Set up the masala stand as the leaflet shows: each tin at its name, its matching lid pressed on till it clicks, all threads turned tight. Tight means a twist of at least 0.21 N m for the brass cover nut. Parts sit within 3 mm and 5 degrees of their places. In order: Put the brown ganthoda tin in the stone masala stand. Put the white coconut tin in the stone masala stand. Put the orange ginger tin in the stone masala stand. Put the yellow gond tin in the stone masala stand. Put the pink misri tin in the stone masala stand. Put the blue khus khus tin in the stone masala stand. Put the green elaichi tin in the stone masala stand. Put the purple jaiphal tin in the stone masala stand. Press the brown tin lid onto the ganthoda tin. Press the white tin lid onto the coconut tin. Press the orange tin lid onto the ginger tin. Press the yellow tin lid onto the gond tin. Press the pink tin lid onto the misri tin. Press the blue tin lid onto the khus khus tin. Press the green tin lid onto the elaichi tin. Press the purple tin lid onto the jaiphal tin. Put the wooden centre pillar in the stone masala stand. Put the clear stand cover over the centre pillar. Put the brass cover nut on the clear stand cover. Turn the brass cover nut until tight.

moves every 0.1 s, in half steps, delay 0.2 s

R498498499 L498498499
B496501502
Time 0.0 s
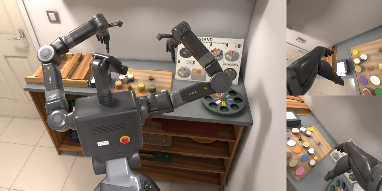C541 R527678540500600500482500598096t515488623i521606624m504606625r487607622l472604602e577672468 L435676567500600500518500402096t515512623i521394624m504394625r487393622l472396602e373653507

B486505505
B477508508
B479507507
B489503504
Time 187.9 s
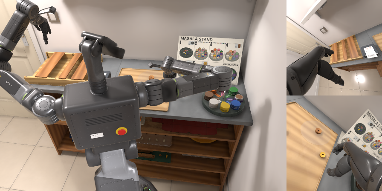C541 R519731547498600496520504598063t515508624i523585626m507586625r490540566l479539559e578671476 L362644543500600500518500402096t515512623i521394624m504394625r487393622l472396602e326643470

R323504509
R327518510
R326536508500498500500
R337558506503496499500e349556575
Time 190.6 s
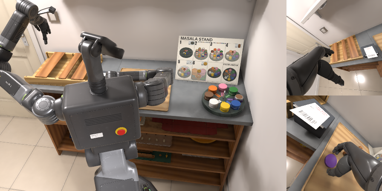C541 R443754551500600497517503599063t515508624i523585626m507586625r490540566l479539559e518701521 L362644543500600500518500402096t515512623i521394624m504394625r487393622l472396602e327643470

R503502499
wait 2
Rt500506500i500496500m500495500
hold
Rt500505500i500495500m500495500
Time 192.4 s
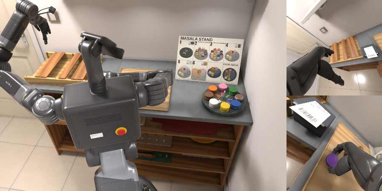C541 R443755551500600498517502599046t515517624i524577625m506578625r490540565l479539558e518702521 L362644543500600500518500402096t515512623i521394624m504394625r487393622l472396602e327643470

R512490496r500500497l500500498
R536472493500504500500r500500497l500500498
R572444489500510500500r500500497l500500498e561470494
R611416483500516500500e594454486
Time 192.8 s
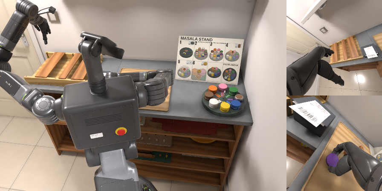C541 R444755551500600498517502599044t515517624i524576625m506577625r490540561l479540555e519702521 L362644543500600500518500402096t515512623i521394624m504394625r487393622l472396602e327643470

R645396478500520500500r500501498l500501498e622440470
R665396474498524499500e640436451
R674410475497526501500e643434429
R676438474498526499500r499501499l500501499e640440406
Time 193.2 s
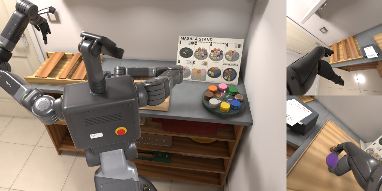C541 R461742548499600498525502597044t515517624i524576625m506577625r490540558l479540553e535694518 L362644543500600500518500402096t515512623i521394624m504394625r487393622l472396602e326643470

R672466472498526499500e629444388
R672484472498526499500
R672494474498526499500r500501499
R672496472498524499500
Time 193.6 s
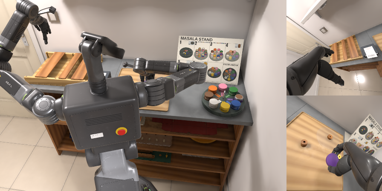C541 R498729543498600497543503590044t515517624i524576625m506577625r490541557l478541551e567680495 L362644543500600500518500402096t515512623i521394624m504394625r487393622l472396602e327643470

R670498474498524499500
R672496472500526500500
R670498474500526500500
R672496472500526500500e514440378
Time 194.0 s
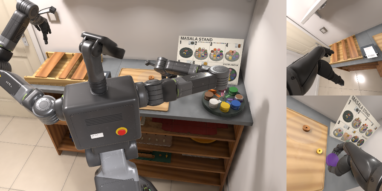C541 R527729539498600496556504583044t515517624i524576625m506577625r490542556l478541551e579670474 L362644543500600500518500402096t515512623i521394624m504394625r487393622l472396602e327643470

R670498474500524500500
R670496474500526500500
R670498474501526498500
R669496476501526498500
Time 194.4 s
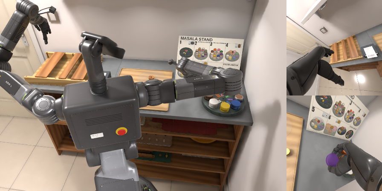C541 R560728534496600497569505572044t515517624i524576625m506577625r490542556l478541551e582658451 L362644543500600500518500402096t515512623i521394624m504394625r487393622l472396602e326643470

R670498474500524500500
R667498475500524500500e497496484
R665496476501524498500e499506496
R649498477499524497500t503541486m500479494r500501499
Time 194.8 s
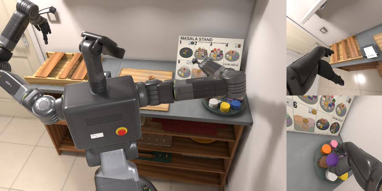C541 R592729529496600497580505560044t515517624i524576625m506577625r490542556l478541551e581653441 L363644543500600500518500402096t515512623i521394624m504394625r487393622l472396602e326643470

R629500481498520499500
R598512485500516500500
R566528491501510498500
R535540497501506498500
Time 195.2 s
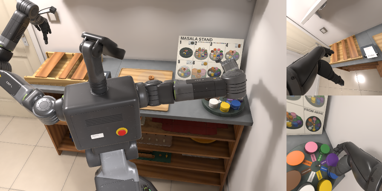C541 R625729525495600497588506546044t514517624i524576625m506577625r490543556l478541551e582655443 L363644542500600500518500402096t515512623i521394624m504394625r487393622l472396602e327644470

R515544499
R502536501
R498522499
R497510501
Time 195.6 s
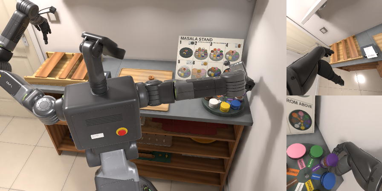C541 R632736524495600498590506543044t514517624i524576625m506577625r490543556l478541551e582657447 L363644543500600500518500402096t515512623i521394624m504394625r487393622l472396602e326644470

hold
hold
hold
hold
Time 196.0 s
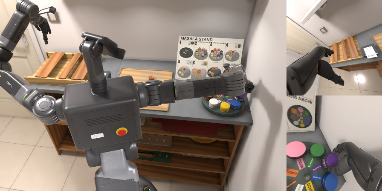C541 R632739524495600498590505543044t514517624i524576625m506577625r490543556l478541551e582657448 L363644543500600500518500402096t515512623i521394624m504394625r487393622l472396602e326644470

hold
R496496501
R493496502
hold
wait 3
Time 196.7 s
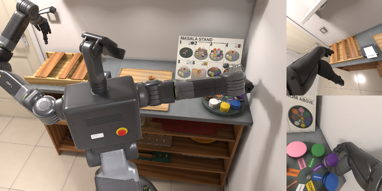C541 R631739524495600498590505543044t514517624i524576625m506577625r490543556l478541551e582657448 L363644543500600500518500402096t515512623i521394624m504394625r487393622l472396602e326644470

hold
Rt505542485
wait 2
R496502501
R494508500502500501500
R494514500
R496516499
R498518499
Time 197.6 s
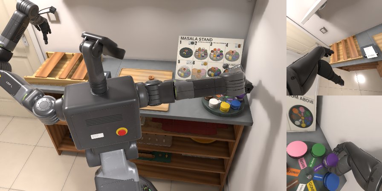C541 R631740524495600498590505543044t514517624i524576625m506577625r490543556l478541551e582657448 L363644543500600500518500402096t515512623i521394624m504394625r487393622l472396602e326644470

R498516499
R497516501
R498516499
R496518499
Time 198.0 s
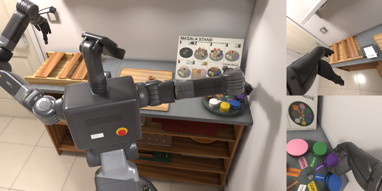C541 R631744524495600499590505543044t514517624i524576625m506577625r490543556l478541551e582658450 L363644543500600500518500402096t515512623i521394624m504394625r487393622l472396602e326644470

R498522499
hold
hold
R496510499i498478495
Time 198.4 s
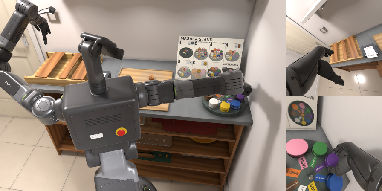C541 R631744524496600500590504543044t514517624i524576625m506576624r490543556l478541551e582658450 L362644542500600500518500402096t515512623i521394624m504394625r487393622l472396602e327644471

R496500499
R497492501
R497484501
R496484501
